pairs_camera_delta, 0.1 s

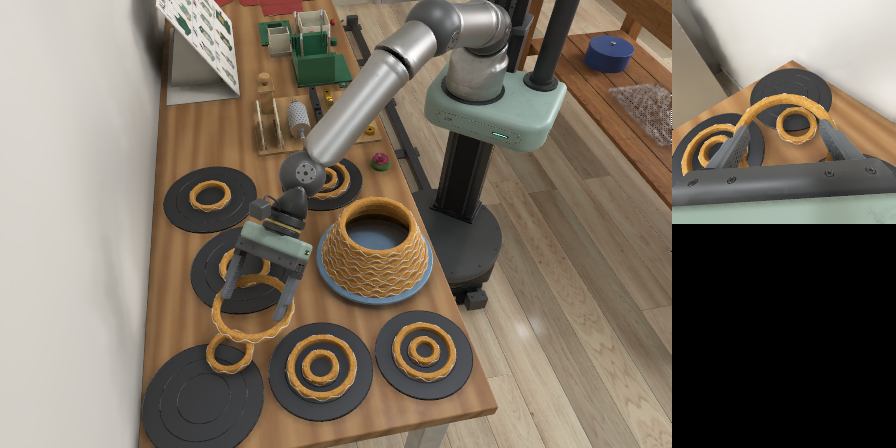R -135 127 833, -36 93 -5, -90 -33 30, 88. Camera 1621, 0 -67 -75

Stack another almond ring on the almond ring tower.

position x=+37 y=-36 z=+4 rotation rx=+0.5 ry=-0.8 rz=-1.3 grip=+2
